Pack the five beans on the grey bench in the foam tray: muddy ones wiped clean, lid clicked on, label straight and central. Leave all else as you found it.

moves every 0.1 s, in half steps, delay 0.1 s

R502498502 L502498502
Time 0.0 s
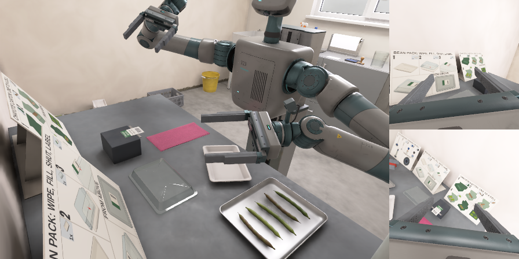C531 R452546484455550426411477539128e442558591 L510579379400507496494476597128e658592360

B497497500
B490489500
B479479500
B470470500
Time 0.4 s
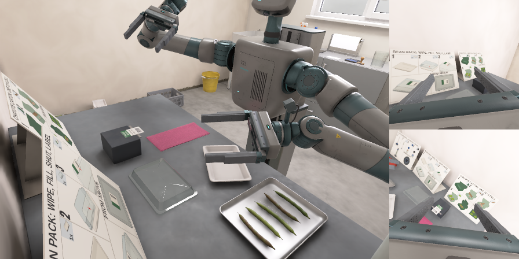C531 R453546488455550426411477539128e443558597 L511580383400507496494476597128e659592366

B462463500
B458458500
B457457500
B459459500
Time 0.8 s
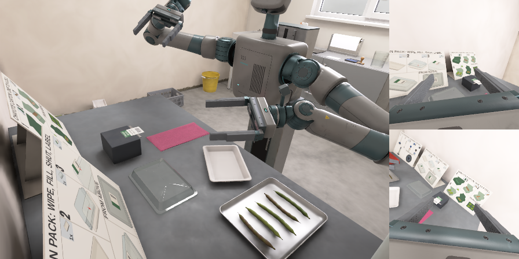C531 R457545514455550426411477539128e447558621 L515579409400507496494477597128e662592390

B464463500
B471470500
B479479500
B489490500
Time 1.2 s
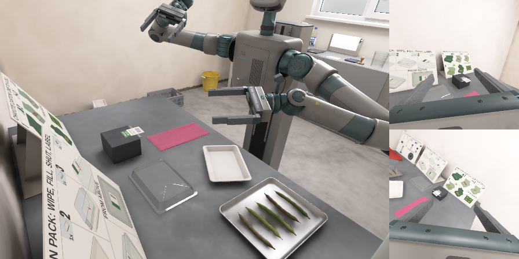C531 R459546533455550426411477539128e449558639 L517578428400507495494477597128e665592408

hold
hold
hold
hold
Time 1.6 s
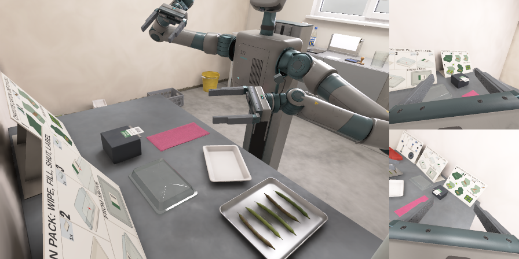C531 R460546531455550426411477539128e449558640 L518579427400507495494476597128e665592409

hold
hold
hold
hold
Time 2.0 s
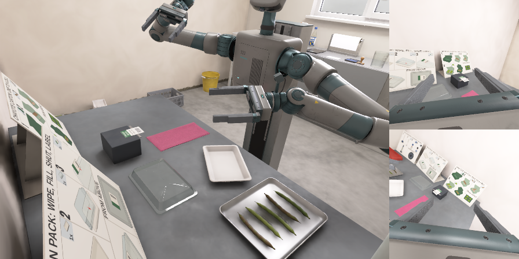C531 R460545533455550426411477539128e450558640 L518579428400507496494476597128e665592409

hold
hold
R505508491502500498460 L496502498498504502460
R507520473506500497460 L489510491497508506460
R512542443512500499460 L478526476493514513460
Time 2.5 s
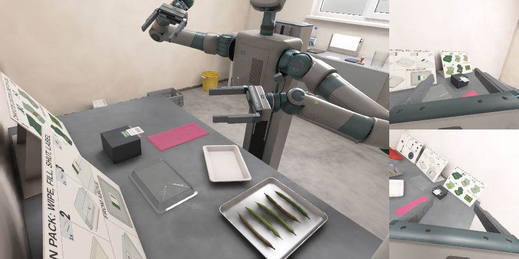C531 R460546532455550426411477539128e449558638 L517579428400506497495477597101e665592409

R515560412514498501500 L470542461490520519460
R521576387515492507460 L467558447484526522464
R526586377511488511500 L470568439482530520500
R531588382507482511500 L483568433479532514500
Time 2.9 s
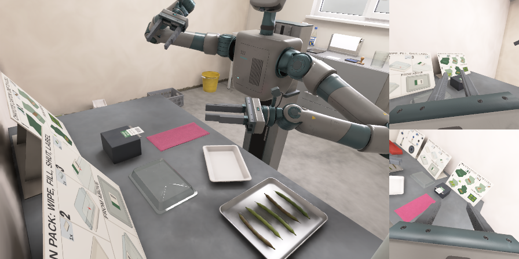C531 R462556517456556429410474535080e443560618 L512586421400497508509483598040e663595409

R536588394505478512500 L500566434477532508500e467458475
R539592404503474510500 L518564434474536499500e472464479
R543602409503468510500e499578448 L536570432469540487500e470468481
R548614415507462509500 L553574426465544471500e470466481
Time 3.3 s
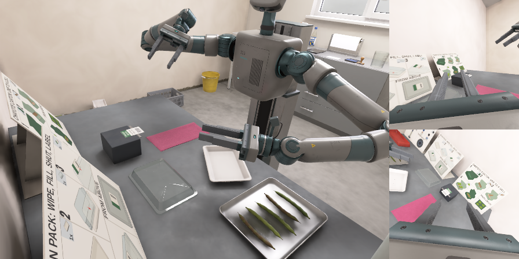C531 R468572498462556426408467522080e441571603 L512597409404494528528497596040e659588405

R552626420511452507500 L573578421462546458500
R561636426515444505500 L592578419461544448500
R566642431518438498500 L608574417460540440500
R568644433521436490500 L621566418460534436500
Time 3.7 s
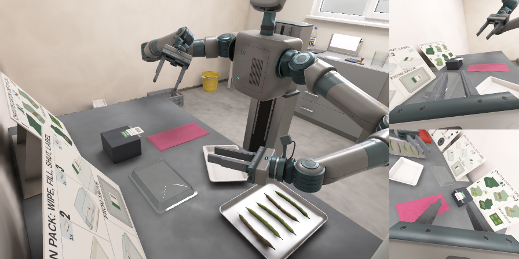C531 R476593484480560423407462495080e443585599 L523610396416522550552508585040e654583402

R570640431524434480500 L633558419459530434500
R566630433529438469500 L645552419457526432500
R561612442537448464500e510522423 L655544424457522434500
R550588459539460466500 L658540430456518440500
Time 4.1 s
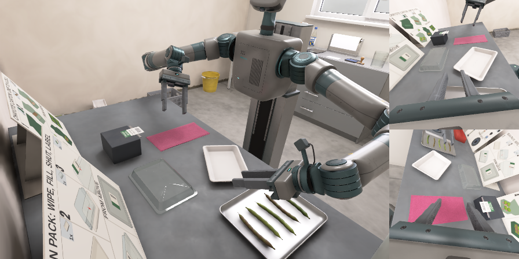C531 R488617473515572432413477457080e445594590 L546621382441561552568503573040e652576401

R540560478534472475500 L653536441459512450500
R527536491525484486500 L636530454462508462500
R514516501513492493500 L602522470471504473500
R504506504 L567514485480502484500
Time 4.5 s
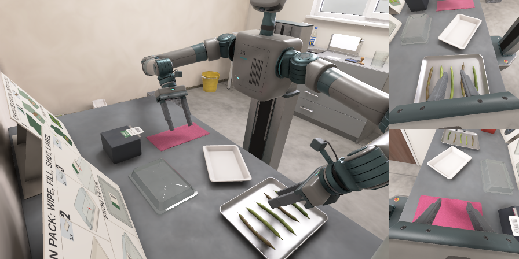C531 R494627468535579450419499441080e446593580 L570627371464585539573500569040e659572403

L534506495489502491500
hold
hold
hold
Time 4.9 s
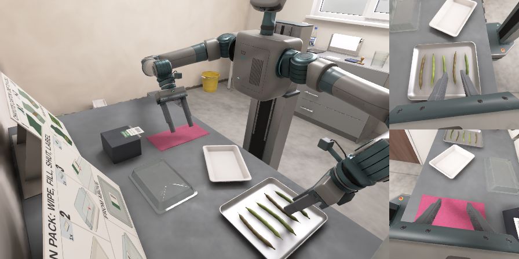C531 R494628468536580452420500441080e447593580 L576629370469589533573500568040e661571404

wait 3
R500496504 L498496504
L499494506
hold
hold
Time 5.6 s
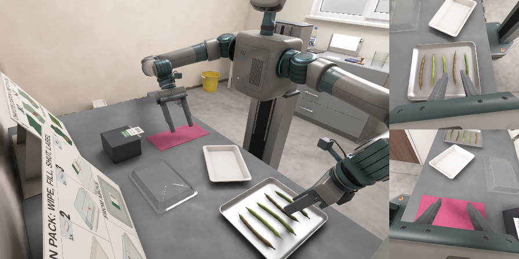C531 R494627468536580452420500441080e446593580 L576629370469589533574500568040e661571404

hold
L500498502500500500485
L502500502
L502506502
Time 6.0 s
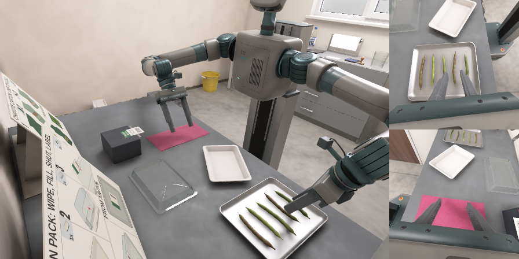C531 R494627468536580452420500441080e446593580 L576628370469589533573500568025e661571404

L502510502
L502512502498500498500
L502512502
L502510502
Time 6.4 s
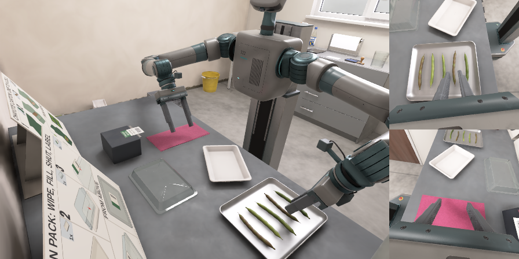C531 R494627468536580452420500441080e446593580 L576630370470589533574500568025e661571404

L502512502
L502512500
L502512502
L502512502
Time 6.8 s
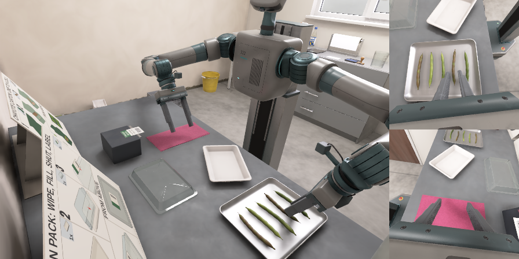C531 R494627468536580452420500441080e446593580 L577633370470590533574500568025e661572404

L502512502
L500512502
L500512502
L500510504
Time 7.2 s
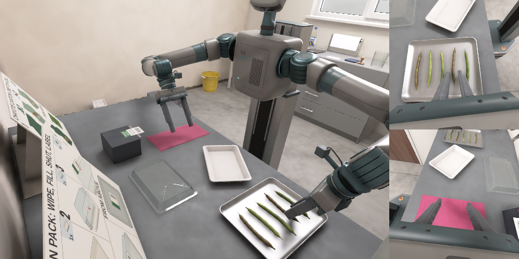C531 R494627468536580452420500441080e446593580 L577635369470590533574500568025e661572404

L500510504
L500510504
L500512502
L500498502
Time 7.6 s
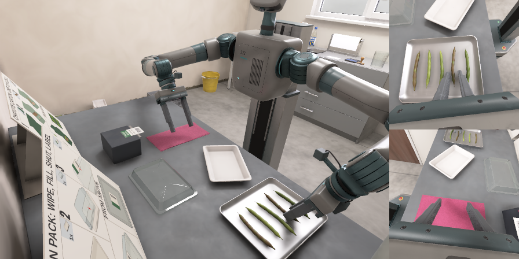C531 R494627468536580452420500441080e446593580 L577637370470590533574500568025e661573404

hold
hold
hold
hold
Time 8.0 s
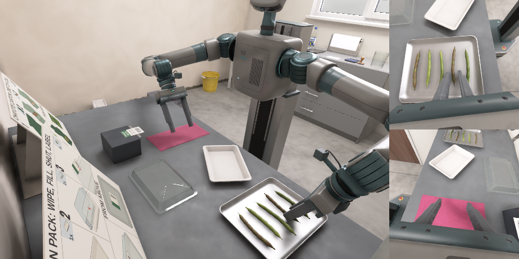C531 R494627468536580452420500441080e446593580 L577637370470590533574500568025e661573404

hold
L500496502498500498483
hold
L500494502
L500494504500500500500
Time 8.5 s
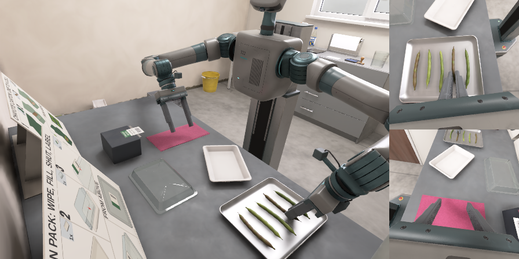C531 R494627468536580452420500441080e446593580 L577637369471590532574500568009e661573404

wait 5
L502498502
hold
hold
R502504502 L498480504
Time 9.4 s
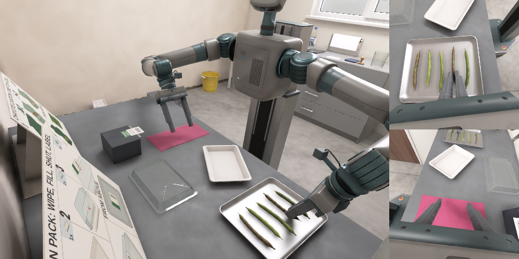C531 R494627468536580452420500441080e446593580 L577636370470590532574500568009e661573404

R504510504 L495458509
L484432522
R502504504 L471418537
L450430563500498500500
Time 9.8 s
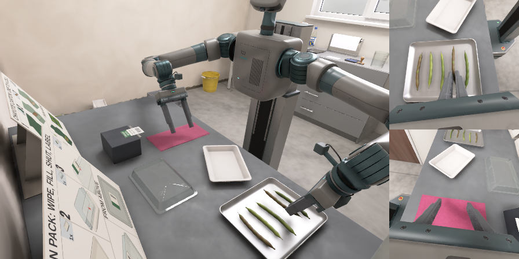C531 R495629468536580452420500441080e447594580 L575630371470590532573500568009e661571404

L432452585500496500500
L420476602
L414488607502496502500
L414496609502496502500
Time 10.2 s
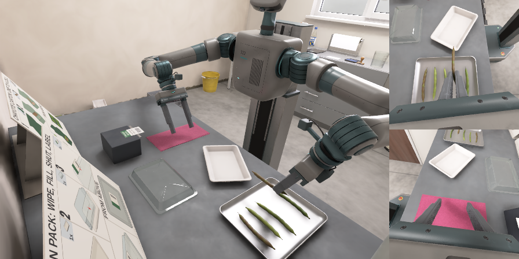C531 R495629468536580452420500441080e447594580 L564622384470590531572500569009e659571403

L412498609502496502500
L412498611500496502500e450506483
L412496611500496500500
L414496609500494500500
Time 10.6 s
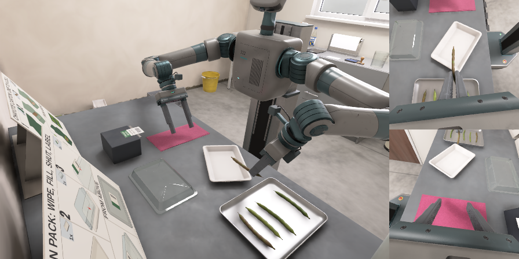C531 R495629468536580452420500441080e447594580 L550622402469590531570500571009e652572401

L412496609
L414498609502496502500
L412498609502496502500
L414498611500496502500
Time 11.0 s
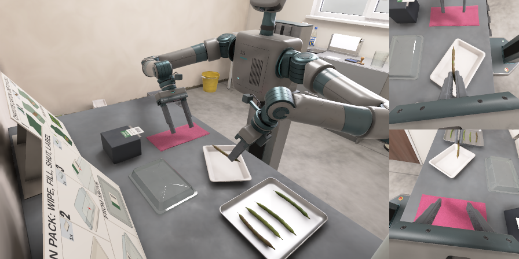C531 R494629468536580452420500441080e447594580 L535622420469590530568500573009e639575398

L412496611500496502500
L412496609500496500500e389506491
L414498607500494500500e385506495
L418506603
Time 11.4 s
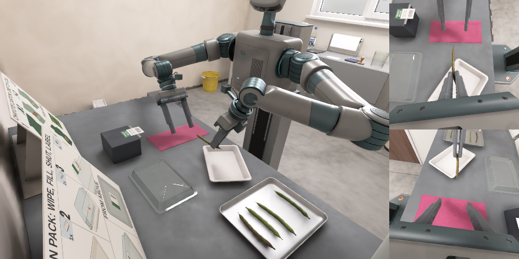C531 R494629468536580452420500441080e447594580 L521622437468590529567500575009e621576396

L423516598500496502500
L432528587
L443538576
L456540561
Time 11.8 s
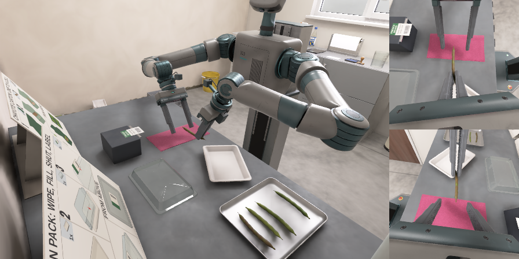C531 R494629468536580452420500441080e447594580 L508626453467590528565500576009e604580397

L466536546
L479524528
hold
hold
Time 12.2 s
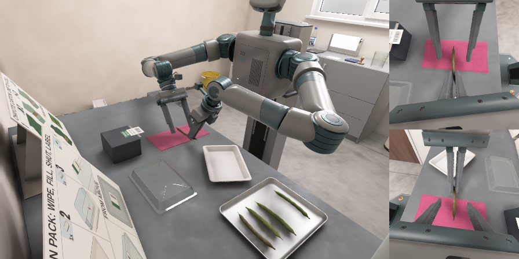C531 R494629468536580452420500441080e447594580 L502631460467590528565500576009e597583399

hold
hold
R500512500 L493510509500504500500
R500524498 L487520515498510498500
R502536498 L488528517495510492500
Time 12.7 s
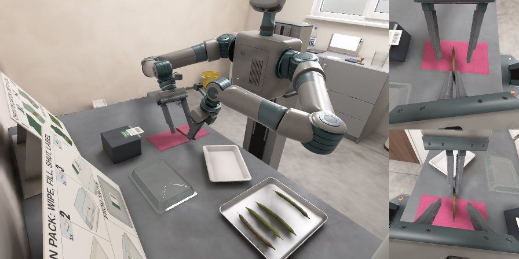C531 R494630468536580452420500441080e447595580 L502632460467590529566500575009e596584399

R502538498 L491528511491506489500
R500534498 L497520506491502491500
R500526500
hold
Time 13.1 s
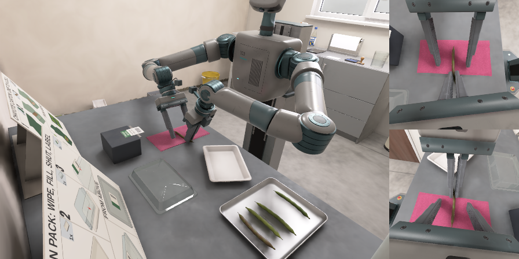C531 R494636468536580452420500441080e448599580 L500637462472592526568500573009e591585401

R502506502
R502502502
R502502502500500500490
R502502502500500500490
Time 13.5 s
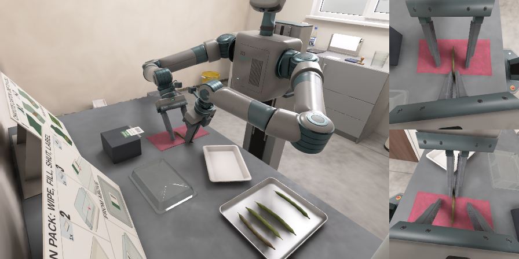C531 R494637468536580451420500441080e448599581 L500637462473593526568500573009e590585401

R502502502500500500490
R502502502500500500490
R502502502500498500490
R500502502500498500490
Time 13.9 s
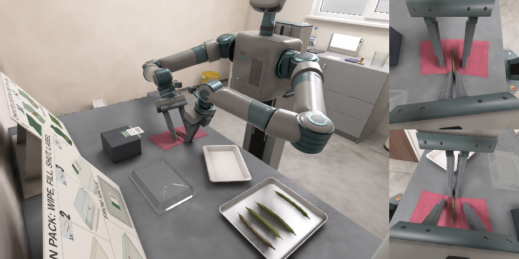C531 R494637468536580451420500441058e448599581 L500637462473593526568500573009e590585401

R500502502500500500490
R502502502502500500490
R502502502502500502490
R502502502502500502490
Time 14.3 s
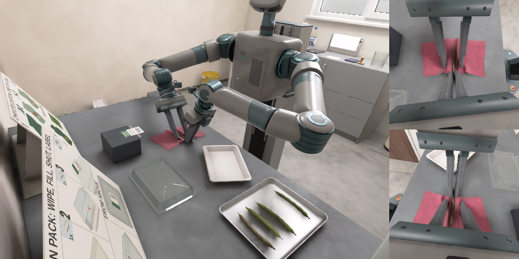C531 R494637468536579451420500440039e448599580 L500637462473593526568500573009e590585401

R502502502500500500490
R502502502500500500490
R502502502500500500490
R500502502500500500492
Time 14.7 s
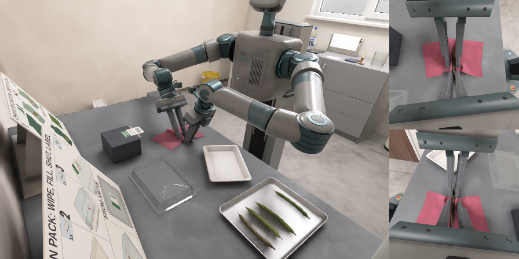C531 R494637468536580451420500440020e448599580 L500637462473593526568500573009e590585401

hold
hold
L506498495
L515498486
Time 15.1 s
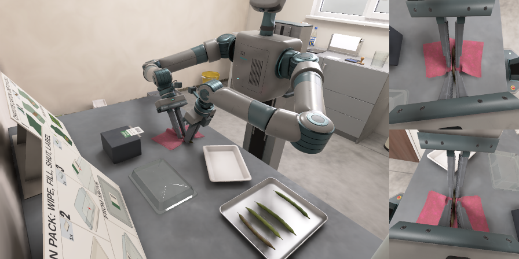C531 R495637468537579452420500440016e448599581 L500637462472593526568500573009e591585401

L524496474
L532496461
L536498454
L536498454
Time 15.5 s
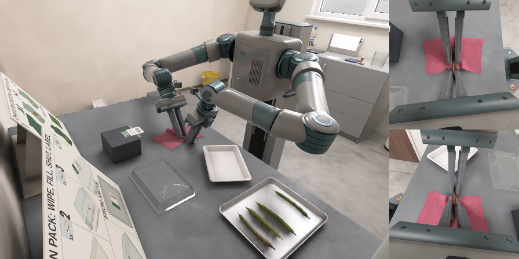C531 R495637467537579451420500440015e448600580 L503636458472592526569500573009e597584399

L521498472e529490493
R500502504 L502498498
L482498526
L468498545
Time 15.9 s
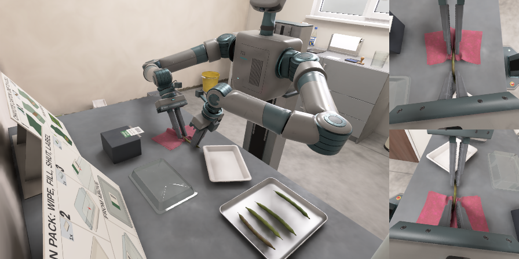C531 R494637467536579451420500440015e448599581 L506636454473593526568500573009e599583399

L463498554
L463498552
hold
L497498508
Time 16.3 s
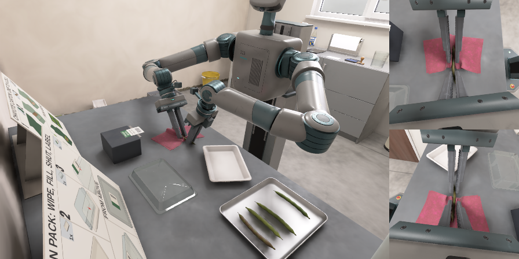C531 R494637468536580451420500440015e448599581 L501636461473593525568500573009e591584401

L518498482
L534498462
L539498452
L539498452
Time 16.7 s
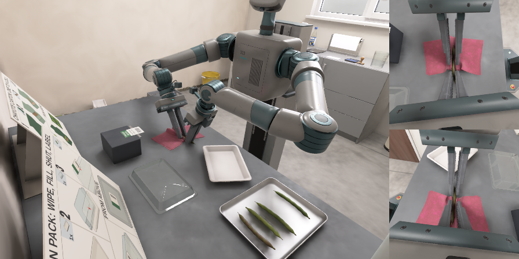C531 R495637467537579451420500440015e448599581 L503636458472593526569500573009e596584399

L530500461
hold
R498502504502500502540
R498502504502500502540
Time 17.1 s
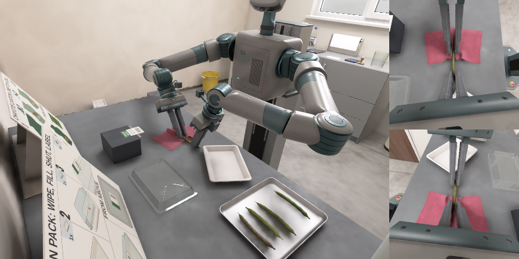C531 R495637467536579451420500440015e448599581 L507637453472592526569500573009e602584398

R500502504502500500540
R502502502500500500540
R502502502500500500531
hold
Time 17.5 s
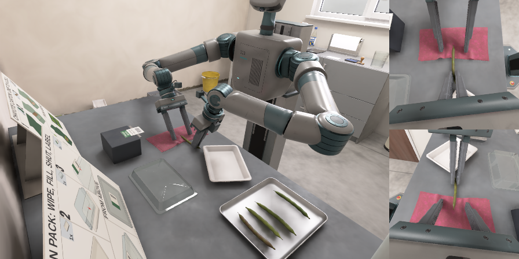C531 R494637467536580451420500440086e448599581 L507637452473593526568500573009e602583398

R500494504 L500488502
R497476508 L500472502
R484466526 L491462515
R465462550498502500500 L475464537
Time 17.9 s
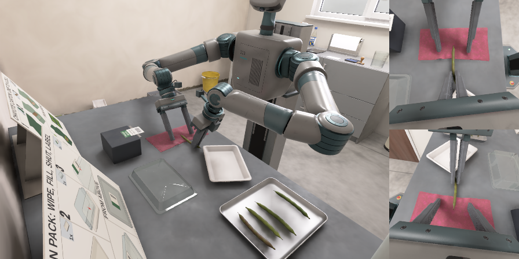C531 R494636468536580452420500440086e447598581 L507634452473593526568500573009e601582398

R445472576498502498460 L458474562e425490515
R433482591496502496460 L443486578e406494523
R433494591496502496460 L438494586e402500528
R442504580496502496476 L436498587e399502534
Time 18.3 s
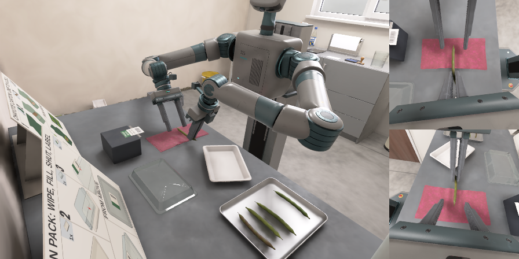C531 R485631480536579450419500441045e445596597 L500631462473593526568500573009e588581401

R459516558 L443504578
R477526532 L456514563
R491528513 L472526541
R500520504 L486534521
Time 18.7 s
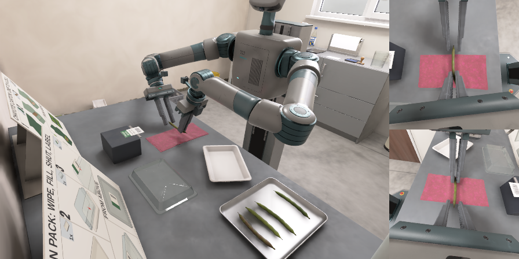C531 R478634489537577448419500442026e446598607 L491632474473593525568500573009e576582406

L495530509
hold
L502506502
hold
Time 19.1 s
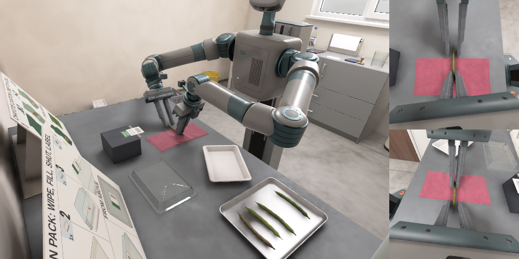C531 R478636489537577449419500442026e446598607 L490637476473593526568500573009e575585407

L502500500500500500511
hold
hold
L502498502
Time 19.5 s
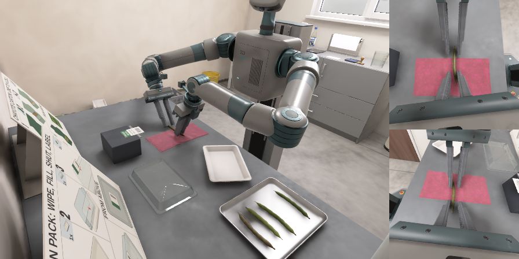C531 R478636489537577449419500442026e446598607 L490637476473593526568500573020e575585407

hold
hold
hold
hold
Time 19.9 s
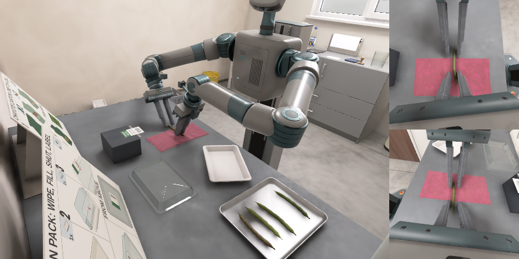C531 R478636489537577449419500442026e446598607 L490637476473593526568500573020e575585407

R504498498 L502498500
hold
hold
hold
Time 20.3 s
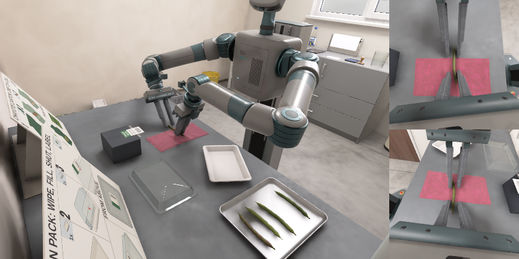C531 R479636489537577449419500442026e446598606 L490637476473593526568500573020e575585407

hold
R504502504500498500500 L500488502500500502500
R507504507500494500500 L497478506505500506500
L486474521514502515500
L475480537522502524500
